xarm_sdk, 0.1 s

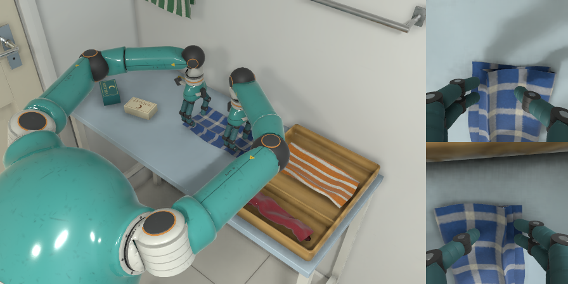R 618 -17 32, 2 0 -100, -100 0 -2, 46, tips 0 -32 145, 12 31 147, -12 31 147. L 618 166 32, 3 -1 -100, 100 0 3, 46, tips 0 32 146, 12 -31 146, -12 -31 146. Base. Camera -205 -614 966, 56 48 -68, 66 -75 1
right.set_servo_cartesian([618.0, -17.3, 32.5, -179.1, 0.0, -90.1])
right.set_gripper_position(311)
right.move_thumb(0.0, -32.3, 145.2)
right.move_index(11.5, 30.8, 146.8)
right.move_middle(-11.5, 31.0, 146.7)
left.set_servo_cartesian([618.5, 165.8, 32.1, 178.0, 0.4, 89.8])
left.set_gripper_position(310)
left.move_thumb(0.0, 32.1, 145.8)
left.move_index(11.5, -31.0, 146.5)
left.move_middle(-11.5, -31.1, 146.4)
base.move(0.0, 0.0, 0.0)

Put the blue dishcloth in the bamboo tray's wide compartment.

right.set_servo_cartesian([617.5, -17.8, 20.9, -179.0, -0.1, -90.1])
right.set_gripper_position(313)
right.move_thumb(0.0, -32.4, 145.1)
right.move_index(11.5, 31.0, 146.7)
right.move_middle(-11.5, 31.2, 146.6)
left.set_servo_cartesian([618.4, 165.9, 20.6, 177.9, 0.5, 89.8])
left.set_gripper_position(312)
left.move_thumb(0.0, 32.3, 145.7)
left.move_index(11.5, -31.4, 146.4)
left.move_middle(-11.5, -31.2, 146.3)
base.move(0.1, 0.2, 0.0)
